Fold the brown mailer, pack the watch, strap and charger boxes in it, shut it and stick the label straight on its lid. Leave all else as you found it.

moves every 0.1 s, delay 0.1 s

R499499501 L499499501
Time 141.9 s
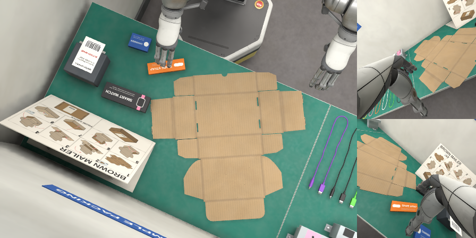C582 R490819355500600500469500405104t509490633i525612635m507613635r489613631e474813450 L605801331500600500531500595103t509510633i525388635m506387635r489387631e636807415

R499502501 L499502501
R500509501e500509500 L500509501e500509500
R500517502e500518499 L500516502e500518499
R500519502e500523498 L500519502e500522497
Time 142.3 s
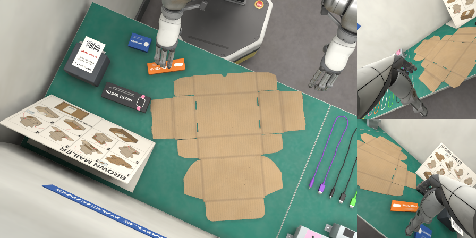C582 R490822355500600500469500405104t509490633i525612635m507613635r489613631e474814450 L605804331500600500531500595103t509510633i525388635m506387635r489387631e636808416

R499514501e500517498 L499514501e500517497
R499507501
hold
hold
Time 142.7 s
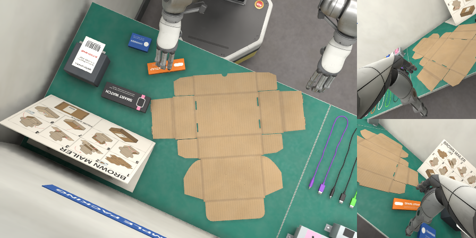C582 R490827355500600500469500405104t509490633i525612635m507613635r489613631e474821450 L605809331500600500531500595103t509510633i525388635m506387635r489387631e636815415

hold
hold
B500501500
B503507499
B507518497
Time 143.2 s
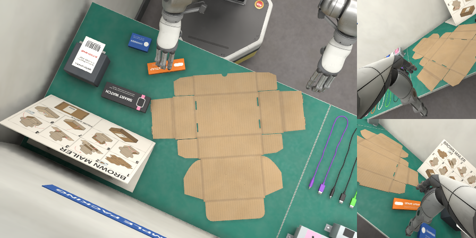C582 R490827355500600500469500405104t509490633i525612635m507613635r489613631e474821450 L605809331500600500531500595103t509510633i525388635m506387635r489387631e636815415

B513531495
B517543494
B521553493
R503499499 B523559492
